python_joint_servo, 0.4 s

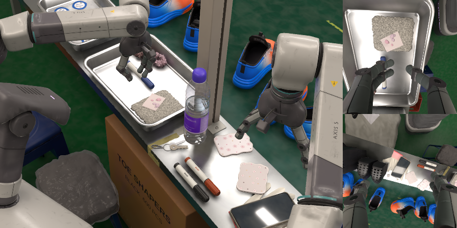R joints 162 56 -108 81 -67 116 116, 582 -347 312, 0 0 -100, 0 100 0, 126, tips 0 -75 146, 12 74 147, -12 74 147. L joints 130 27 -97 76 103 -94 31, 771 164 98, -1 0 -100, -95 31 1, 25, tips 0 21 145, 12 -20 147, -12 -20 147. Torso joints 60. Camera -162 -609 1182, 57 40 -72, 59 -81 2
right.servo_j([2.829, 0.980, -1.893, 1.417, -1.170, 2.016, 2.024])
right.gripper.move(0.126)
right.move_thumb(0.000, -0.075, 0.146)
right.move_index(0.012, 0.074, 0.147)
right.move_middle(-0.012, 0.074, 0.147)
left.servo_j([2.262, 0.464, -1.691, 1.329, 1.804, -1.634, 0.538])
left.gripper.move(0.025)
left.move_thumb(0.000, 0.021, 0.145)
left.move_index(0.012, -0.020, 0.147)
left.move_middle(-0.012, -0.020, 0.147)
torso.move(0.060)

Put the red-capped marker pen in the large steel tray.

left.servo_j([2.302, 0.527, -1.667, 1.675, 1.850, -1.611, 0.812])
left.gripper.move(0.024)
left.move_thumb(0.000, 0.022, 0.145)
